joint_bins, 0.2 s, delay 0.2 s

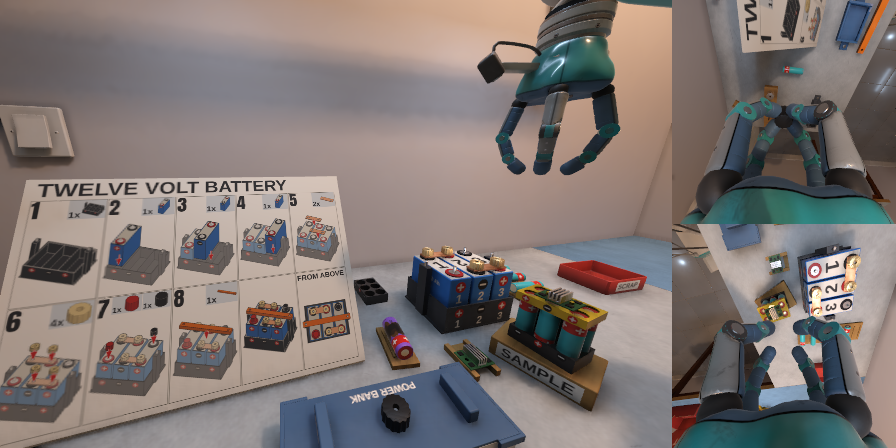R joints 57 89 -30 121 108 -106 113, 348 -377 285, 0 0 -100, 46 -89 1, 31, tips 0 -22 123, 22 0 123, 0 22 123, -23 0 123. L joints 95 60 -67 76 -79 104 -95, 530 300 321, 0 0 -100, -69 -72 0, 12, tips 0 12 121, 13 0 121, 0 -13 121, -13 0 121. Torso joints 438. Base. Head -20 14. Camera 163 -32 281, 91 -33 -25, -34 -94 0

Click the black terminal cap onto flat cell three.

128 129 128 129 128 128 128 62 128 128 128 128 128 128 128 128 128 128 128 128 128 129 128 129 128 128 128 0 128 128 128 128 128 128 128 128 128 128 128 128 128 127 132 106 128 128
